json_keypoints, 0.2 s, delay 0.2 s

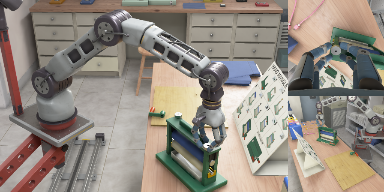R 384 -684 205, 0 0 -100, 7 100 0, 20, tips 19 -18 147, 18 18 147, -18 18 147, -18 -18 147. Base. Camera -551 -1165 947, 68 55 -47, 63 -78 -1
{"arm": {"points": [384.2, -684.6, 325.0, 382.4, -704.5, 205.0, 385.3, -664.3, 205.0], "thumb": [18.8, -18.3, 146.8], "index": [18.4, 18.1, 146.6], "middle": [-18.4, 17.7, 146.9], "ring": [-18.4, -17.9, 146.7]}, "base": [0.0, 0.0, 0.000]}

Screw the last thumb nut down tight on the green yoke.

{"arm": {"points": [383.4, -684.6, 319.4, 382.1, -698.6, 199.4, 384.2, -670.4, 199.4], "thumb": [18.8, -11.1, 146.8], "index": [18.4, 11.8, 146.6], "middle": [-18.4, 11.7, 146.9], "ring": [-18.4, -11.3, 146.7]}, "base": [0.0, 0.1, 0.000]}
